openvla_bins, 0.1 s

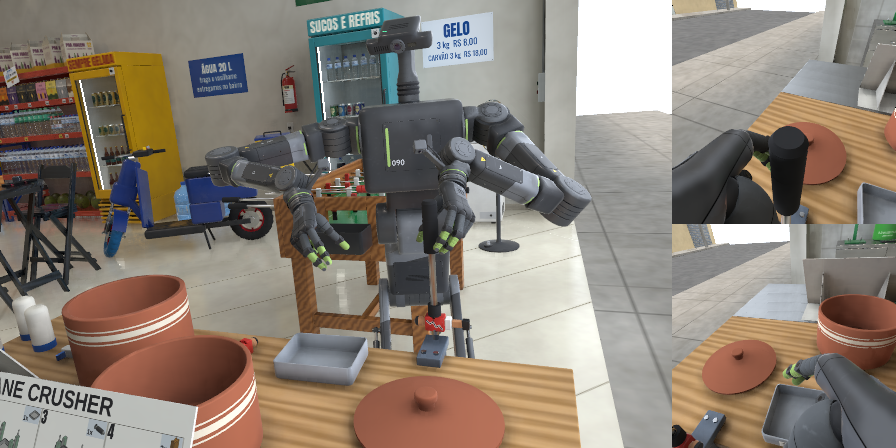R -2 65 1099, 67 74 -6, -38 27 -89, 96, tips 15 -12 123, 23 106 124, 6 106 125, -10 40 67, -21 39 60. L 198 36 1037, -47 88 4, -32 -21 92, 66, tips 15 -5 125, 23 -87 126, 6 -85 126, -10 -40 66, -21 -39 60. Base. Camera 556, -10 -96 -25

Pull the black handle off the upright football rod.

128 128 128 128 128 128 255 128 128 128 128 128 128 128 128 128 128 128 128 128 128 128 128 128 128 128 128 128 159 128 127 128 128 128 128 128 129 128 128 128 128 128 128 128 128 128 128
